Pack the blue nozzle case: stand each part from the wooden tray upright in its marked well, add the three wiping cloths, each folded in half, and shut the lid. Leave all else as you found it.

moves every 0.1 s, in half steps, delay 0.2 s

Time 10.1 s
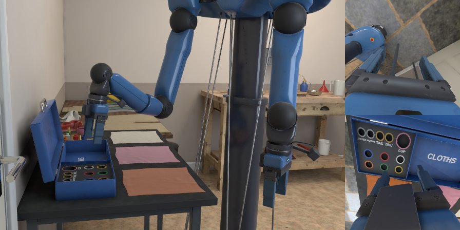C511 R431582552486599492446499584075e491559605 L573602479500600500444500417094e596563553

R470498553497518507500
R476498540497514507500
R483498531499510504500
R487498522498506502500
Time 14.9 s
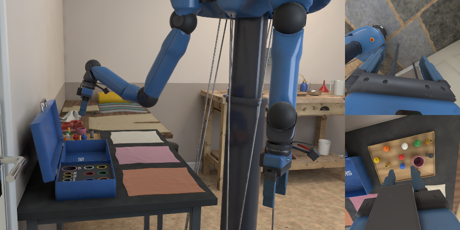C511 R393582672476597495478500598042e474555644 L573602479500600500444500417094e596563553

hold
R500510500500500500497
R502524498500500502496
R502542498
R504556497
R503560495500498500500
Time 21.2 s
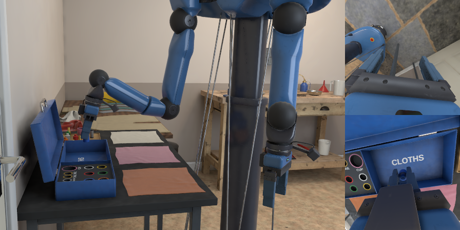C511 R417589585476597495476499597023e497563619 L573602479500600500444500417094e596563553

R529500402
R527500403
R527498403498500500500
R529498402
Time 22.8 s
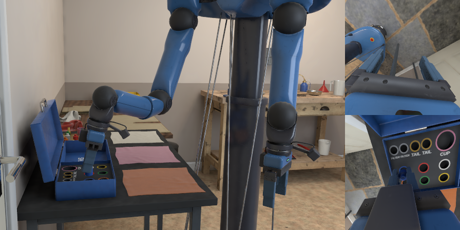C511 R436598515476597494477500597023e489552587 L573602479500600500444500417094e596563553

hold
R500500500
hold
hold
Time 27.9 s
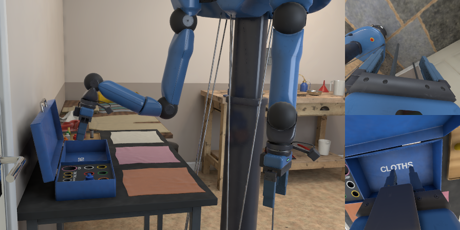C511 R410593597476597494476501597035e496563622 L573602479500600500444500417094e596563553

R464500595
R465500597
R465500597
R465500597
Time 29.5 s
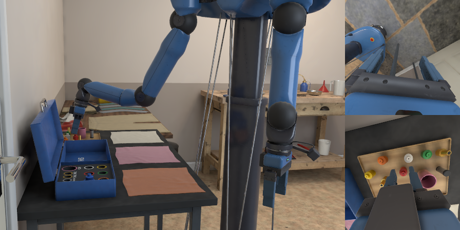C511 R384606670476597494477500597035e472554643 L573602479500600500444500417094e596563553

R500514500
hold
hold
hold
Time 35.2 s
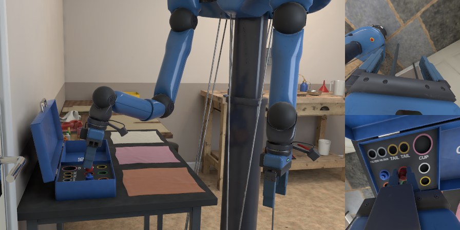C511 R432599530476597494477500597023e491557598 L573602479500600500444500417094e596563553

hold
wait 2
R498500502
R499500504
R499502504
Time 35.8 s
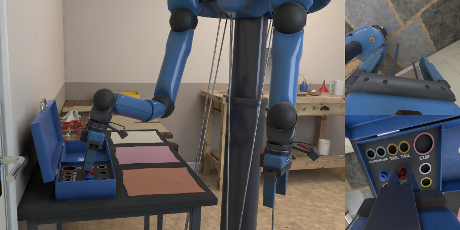C511 R433601530476597494477500597023e492558598 L573602479500600500444500417094e596563553

hold
R500504500
R500508500
R500510500
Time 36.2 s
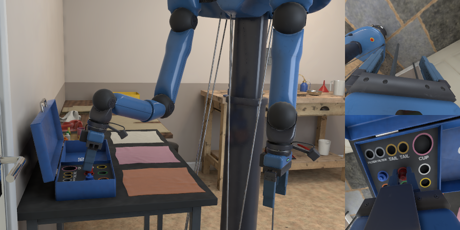C511 R432601531476597494477500597023e492558599 L573602479500600500444500417094e596563553

R500510500
R500508502
R500508502
R500508500
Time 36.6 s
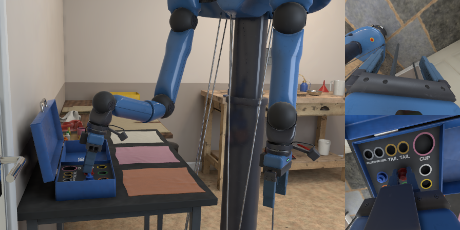C511 R432603530476597494477500597023e492558599 L573602479500600500444500417094e596563553

hold
hold
R500500500
hold
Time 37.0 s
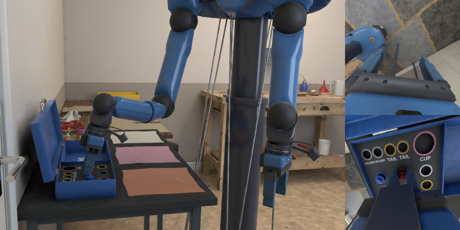C511 R432604531476597494477500597023e492558599 L573602479500600500444500417094e596563553

hold
hold
R500500500500500500512
hold
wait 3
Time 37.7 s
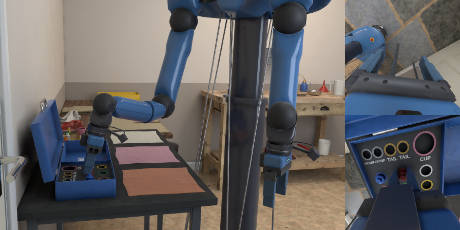C511 R432604531476597494477500597023e492558599 L573602479500600500444500417094e596563553

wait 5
R500500502
hold
hold
R500490500
R500478500
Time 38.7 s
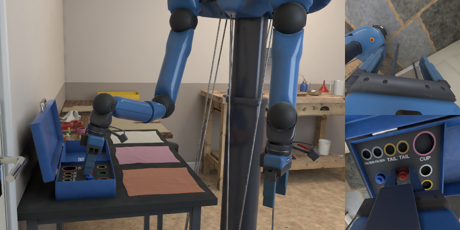C511 R432604531476597494477500597035e492558599 L573602479500600500444500417094e596563553

R498460500
R497450509
R492458538
R483474572
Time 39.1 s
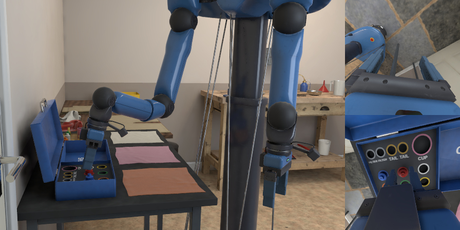C511 R432598531476597494477500597035e491558598 L573602479500600500444500417094e596563553

R476488593
R473496599
R469500602
R467502598
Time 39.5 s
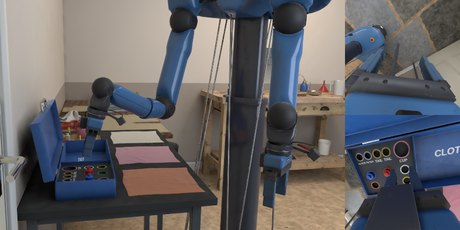C511 R429593544476597494477500597035e493560605 L573602479500600500444500417094e596563553

R465502599
R463500599
R463500597
R463500597
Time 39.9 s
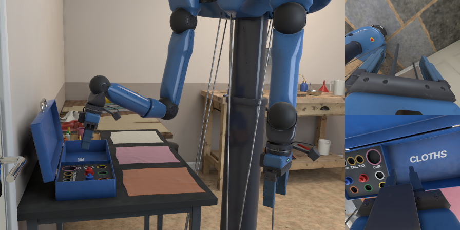C511 R421593569476597494476501597035e496562615 L573602479500600500444500417094e596563553

R461498597
R461500597
R463500597
R463500597
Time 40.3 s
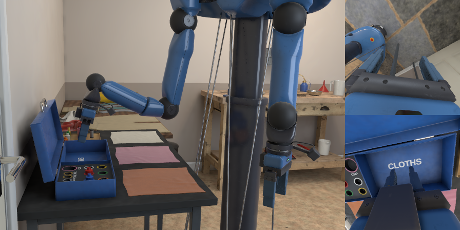C511 R413593589476597494476501597035e497563621 L573602479500600500444500417094e596563553

R463500599
R463500599
R463500597
R461500597
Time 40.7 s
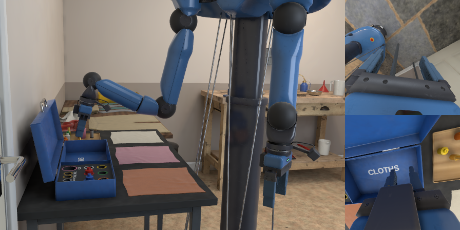C511 R405593610476597494476501597035e494563624 L573602479500600500444500417094e596563553

R461498597
R461498597
R458500596
R454502592
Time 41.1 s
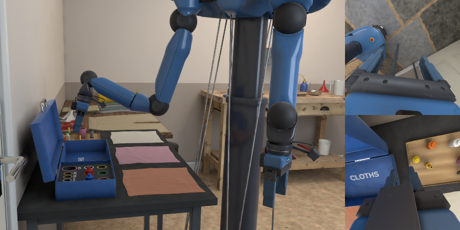C511 R396593635476597494476501597035e487561629 L573602479500600500444500417094e596563553

R447502591
R443502588
R442502584
R445508577
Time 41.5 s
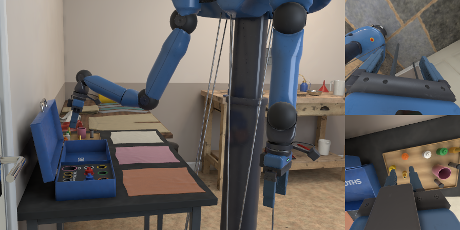C511 R385594656476597494476501597035e475556636 L573602479500600500444500417094e596563553

R456526557
R471546537
R487554518
R497552505
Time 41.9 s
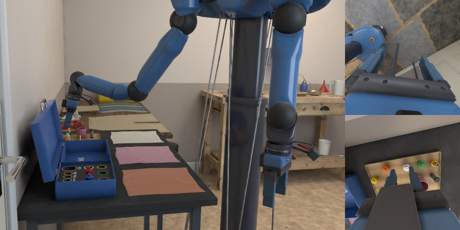C511 R375598671476597494476501597035e463549645 L573602479500600500444500417094e596563553

R500544498
R500534498
R500522498
R500514498
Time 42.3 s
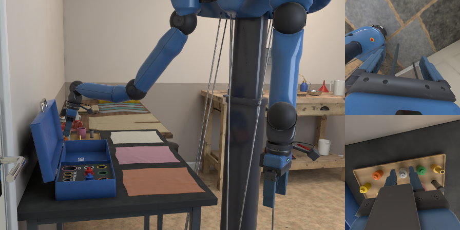C511 R374609672476597494477500597035e462547646 L573602479500600500444500417094e596563553

hold
hold
hold
R500500500500500500495
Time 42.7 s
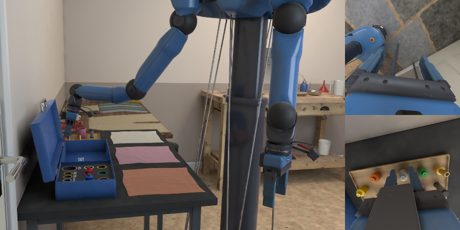C511 R373612672476597494477500597035e461547646 L573602479500600500444500417094e596563553

hold
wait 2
R500498500500500500495
hold
R500500500500500500495
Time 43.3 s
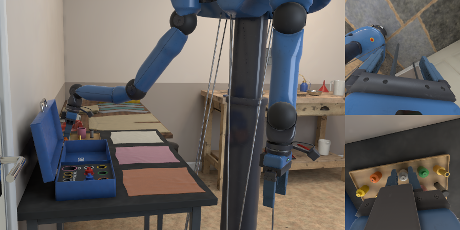C511 R373612672476597494477500597030e461547646 L573602479500600500444500417094e596563553

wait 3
R500500500500500500495
hold
hold
R500490500
R500476500
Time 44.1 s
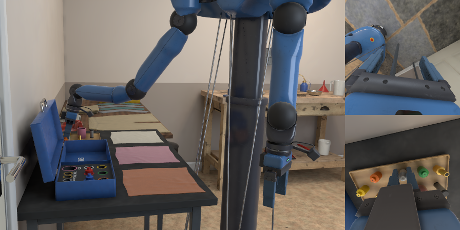C511 R373612672476597494477500597023e461547646 L573602479500600500444500417094e596563553

R500460500
R502446500
R509430491
R517422477
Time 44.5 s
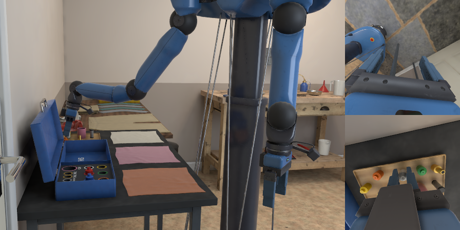C511 R373607672476597494477500597023e462547646 L573602479500600500444500417094e596563553

R535442454
R552468431
R558484418
R559492414
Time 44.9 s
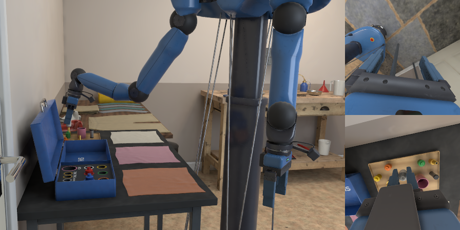C511 R377592667476597495477500597023e466550643 L573602479500600500444500417094e596563553

R555496410
R551498409
R546500406
R542502404
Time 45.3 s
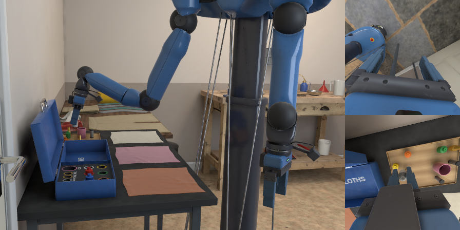C511 R390589648476597495477499597023e478558634 L573602479500600500444500417094e596563553

R540502405
R539500403
R539500403
R540500405
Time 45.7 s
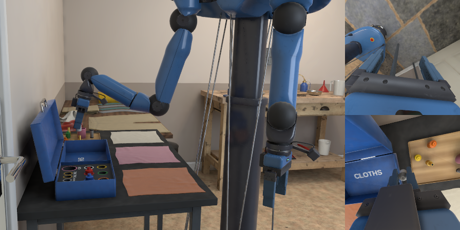C511 R399589627476597495477499597023e488561627 L573602479500600500444500417094e596563553

R538500405
R538500405
R538500405
R538500405
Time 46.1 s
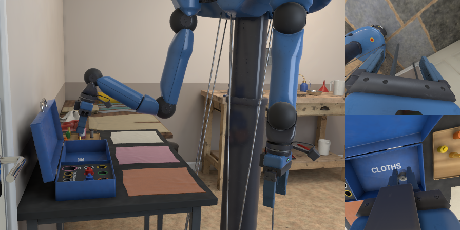C511 R408589606476597495477499597023e494563623 L573602479500600500444500417094e596563553

R538500405
R538500405
R537500403
R535500403
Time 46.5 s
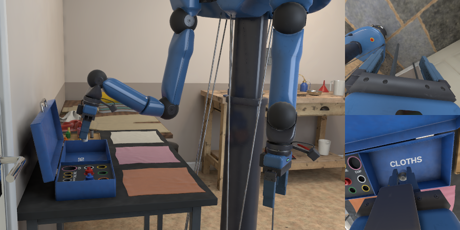C511 R415589587476597495477499597023e497563620 L573602479500600500444500417094e596563553

R532502406
R528504409
R523506417
R519510428
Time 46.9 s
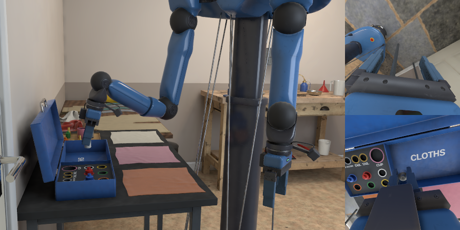C511 R424590563476597495477499597023e495562613 L573602479500600500444500417094e596563553

R512524449498500500500
R507536469
R504536485
R501530496
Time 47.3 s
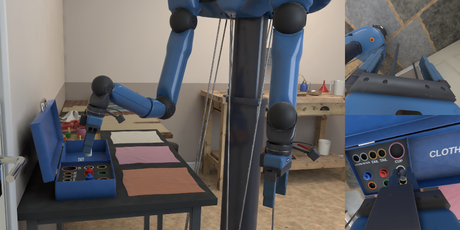C511 R428592548476597495477500597023e493560607 L573602479500600500444500417094e596563553

R500522502
R500514502
R500506500
hold
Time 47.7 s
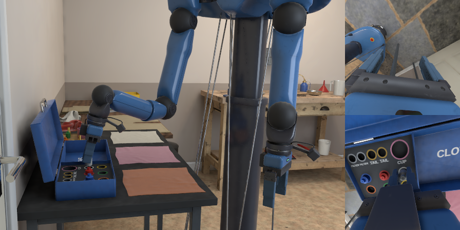C511 R429600545476597494477500597023e494561607 L573602479500600500444500417094e596563553

hold
R500502502
R501504504
hold
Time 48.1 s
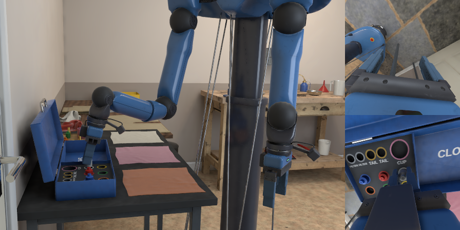C511 R429601545476597494477500597023e494561607 L573602479500600500444500417094e596563553

R500502500
hold
hold
hold
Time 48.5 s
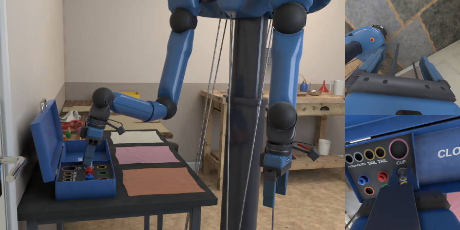C511 R429601546476597494477500597023e495561608 L573602479500600500444500417094e596563553

hold
R502500500
R502504500
R500506502
R500508502
R500508500
R500508500
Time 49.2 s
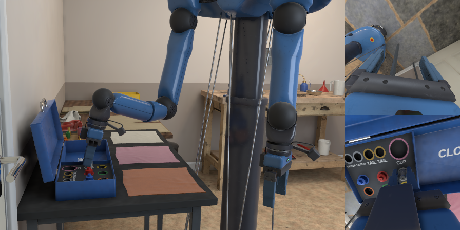C511 R429602545476597494477500597023e495561608 L573602479500600500444500417094e596563553

R500508500
R500506500
hold
R500502500
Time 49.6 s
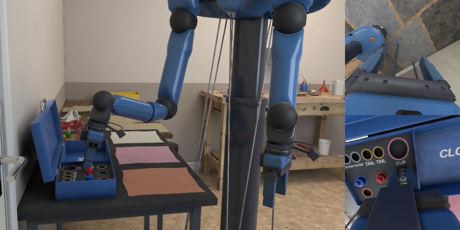C511 R429604545476597494477500597023e495561608 L573602479500600500444500417094e596563553

hold
hold
R500502500500500500512
hold
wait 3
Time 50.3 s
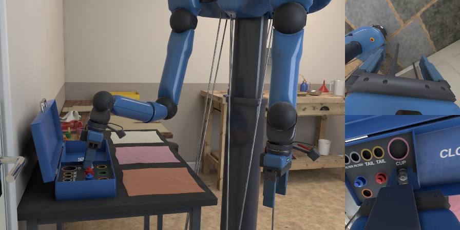C511 R429604545476597494477500597027e495561608 L573602479500600500444500417094e596563553

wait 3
R500492502
R500480502
R498462502
R497450507
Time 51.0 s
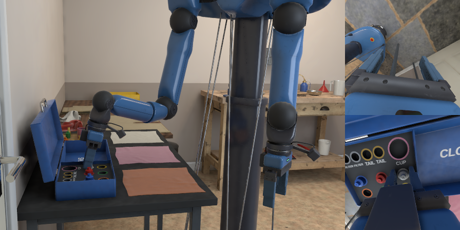C511 R429604545476597494477500597035e495561608 L573602479500600500444500417094e596563553

R491456534
R484470565
R479486586
R474498595
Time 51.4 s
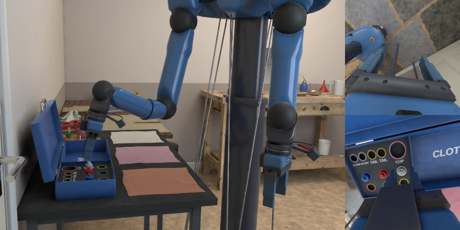C511 R428595549476597494477500597035e494561608 L573602479500600500444500417094e596563553

R470500596
R468500594500500500497
R468500592
R466500592
